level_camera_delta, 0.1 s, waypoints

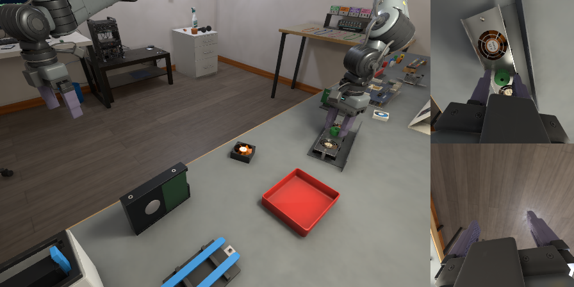R -416 294 544, 0 100 0, -88 0 48, 94. L 383 380 581, 0 100 0, 44 -1 -90, 43. Base. Camera 439, 0 61 80, 100 -1 0

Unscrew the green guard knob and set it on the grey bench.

R500500500 L500500500500517500473 B500500500
